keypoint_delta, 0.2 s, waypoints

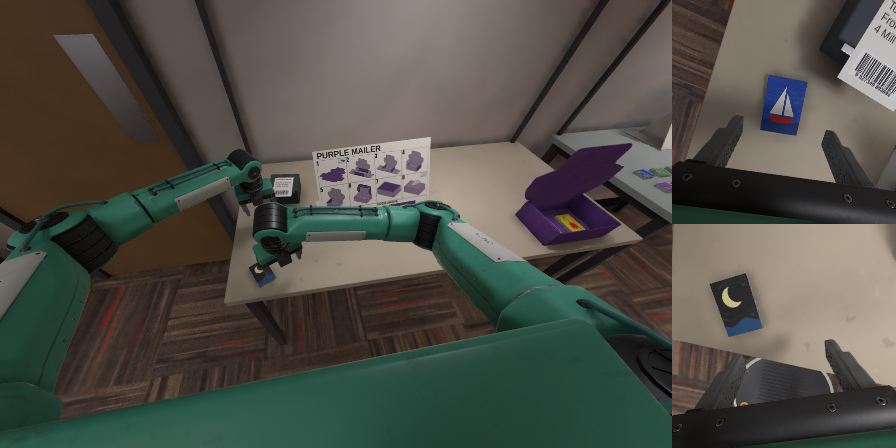R -152 566 330, -8 99 14, 85 -1 53, 86. L -265 578 557, -5 99 16, 93 -1 37, 86. Base. Camera 1449, 0 77 64, 100 0 0

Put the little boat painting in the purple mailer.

R448507508497500501496501502 L501500500500500500499500501 B500500500
